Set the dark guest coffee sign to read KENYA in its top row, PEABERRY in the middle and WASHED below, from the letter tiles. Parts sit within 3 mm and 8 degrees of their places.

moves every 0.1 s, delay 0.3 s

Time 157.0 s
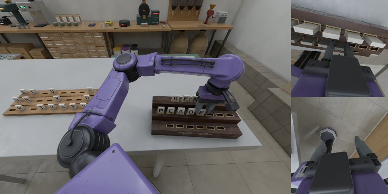C546 R655542205500600500558500418094e594526164 L560597325500600500600500495036e478552343 E545546

L472455509e476479499
L458465514500499500500e462487504
L446478519e451494507
L440490522e444503508
L438498523e441509506
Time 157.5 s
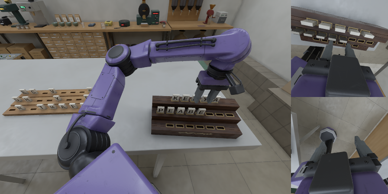C546 R655542205500600500558500418094e593526164 L553580327500600500600500495042e474545342 E545546

L438503522500499501500e441514503
L438506522e441517499
L438509522e442521495
L438511522e444523491
L438514522e446528488
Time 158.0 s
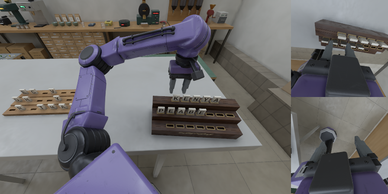C546 R655542205500600500558500418094e594526164 L527576336501600500600499497042e450546344 E545546

L439515522500499501500
L439516521
L439516521
L439515521
L439514520500499502500
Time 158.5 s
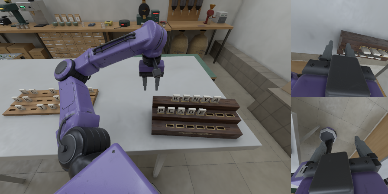C546 R655542205500600500558500418094e594526164 L499582346501600500600499498042e424558340 E545546

L438513517
L436512513500499501500
L435510509500499501500
L434508504
L434507499
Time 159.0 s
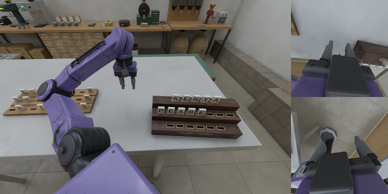C546 R655542205500600500558500418094e594526164 L472588355501600500600499499042e405572328 E545546

L434508496500499501500e473501447
L434508494e476498444
L434508494e481498446
L434507493500499502500e486498450
L434507493e490498453
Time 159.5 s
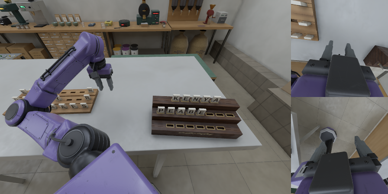C546 R655542205500600500558500418094e594526164 L443592356501600500600499500042e390577307 E545546

L434507493500499501500e493498456
L434507494e496495461
L434507494500499501500e498496467
L434507493e499495471
L435508493e500498477
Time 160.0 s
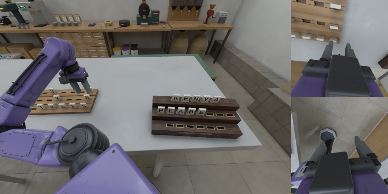C546 R655541205500600500558500418094e594526164 L413595353501600500600499501042e384577285 E545546

L435507493500499501500e501500483
L435507494e501503491
L434507493e500501497
L434508493500499501500e500505502
L434507493e500503505
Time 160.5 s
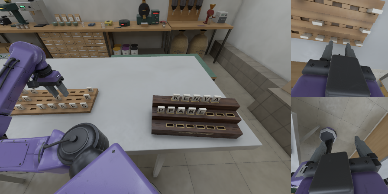C546 R655542205500600500558500418094e594527164 L383598349501600500600499502042e384576272 E545546

L434506494e500503511
L434506494e500501516
L435505494500499501500e500497521
L436503494e500493529
L441504495500499502500
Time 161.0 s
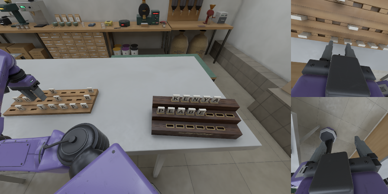C546 R655542205500600500558500418094e594526163 L354601346501600500600499503042e384577273 E545546

L450505496
L463508497500499502500e503494527
L477509498e502493514
L488507499
L495504499
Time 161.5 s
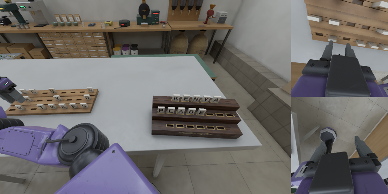C546 R655542205500600500558500418094e594526164 L328603344501600500600499504042e384574287 E545546

hold
hold
L500500501
hold
hold
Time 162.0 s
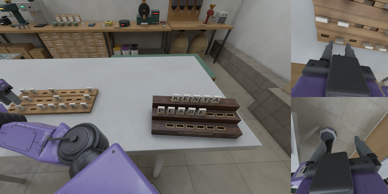C546 R655542205500600500558500418094e594526164 L323605343500600500600500505042e385572291 E545546

hold
L500508501
L500516501
L499521501
L499519501
L500514501
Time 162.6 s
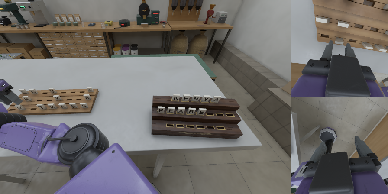C546 R655542205500600500558500418094e594526164 L323606343500600500600500505042e385573291 E545546

L500509500
hold
hold
hold
L500500500500500500472
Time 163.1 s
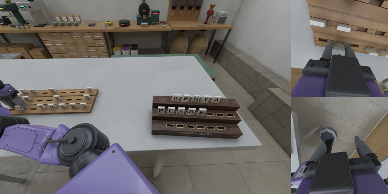C546 R655541205500600500558500418094e594526164 L323614344500600500600500505042e385577290 E545546

hold
hold
hold
L500499500
L500493500
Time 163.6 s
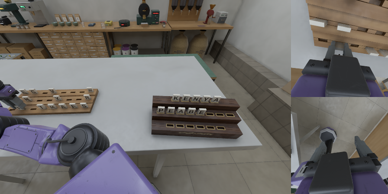C546 R655542205500600500558500418094e594526164 L323614344500600500600500505029e385577290 E545546

L501484500
L507470500
L515460501e498485494
L531461503
L546469504
L559481505500501499500
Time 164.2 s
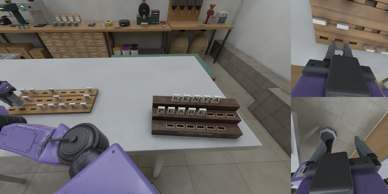C546 R655541205500600500558500418094e594526164 L324607344500600500600500505029e385574289 E545546

L565490505
L568495506e500492473
L568497506499501498500
L568496507
L568495507e502486489
